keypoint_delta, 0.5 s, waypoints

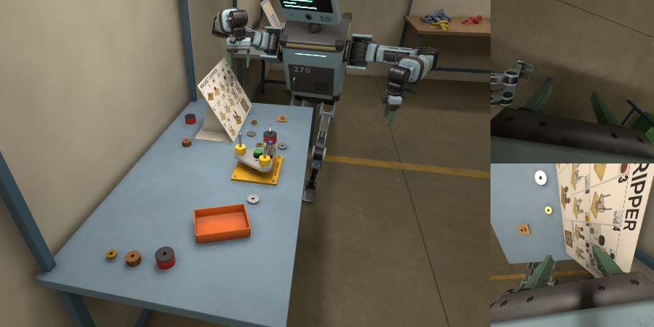R -37 501 1615, -1 100 1, -100 -1 6, 74. L 654 695 1399, 0 100 0, -15 0 -99, 74. Base. Camera 774, -1 56 83, 100 1 0

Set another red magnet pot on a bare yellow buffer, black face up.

R500500500 L500500500 B511445543
